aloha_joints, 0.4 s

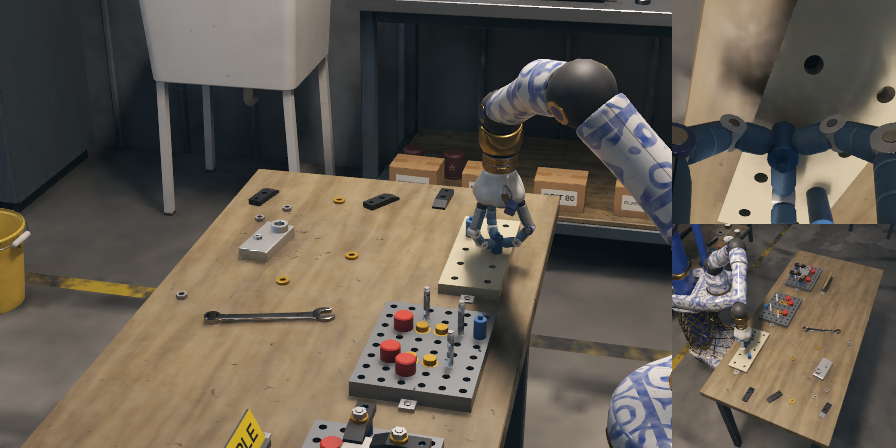R joints 31 44 -42 88 32 60 -56, 329 -441 34, -1 0 -100, 91 -41 0, 15, tips 0 -16 132, 13 7 132, -13 7 132. Torso joints 453. Base. Camera 597 1322 944, 1 -90 -44, -100 0 -2
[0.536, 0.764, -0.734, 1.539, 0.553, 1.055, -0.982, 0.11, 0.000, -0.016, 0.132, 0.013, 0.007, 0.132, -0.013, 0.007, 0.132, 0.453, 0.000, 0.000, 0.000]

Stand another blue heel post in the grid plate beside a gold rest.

[0.534, 0.756, -0.738, 1.535, 0.546, 1.066, -0.978, 0.00, 0.000, -0.011, 0.129, 0.007, 0.003, 0.127, -0.007, 0.004, 0.127, 0.453, 0.000, 0.000, 0.000]
